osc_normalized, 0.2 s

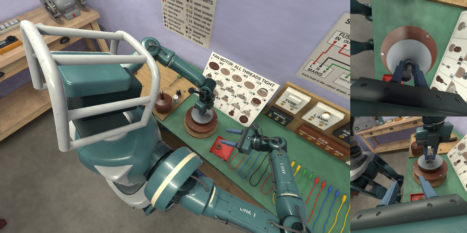R 374 -230 211, -17 85 -50, 98 20 0, 55. L 451 -45 142, 0 0 -100, 100 -5 0, 25. Base. Camera -10 -288 928, 36 37 -85, 67 -74 -3

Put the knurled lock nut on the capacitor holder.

[0.000, 0.000, 0.000, 0.000, 0.000, 0.000, 0.00, -0.002, 0.001, -0.012, 0.000, 0.000, 0.000, 0.72, 0.000, 0.000, 0.000]
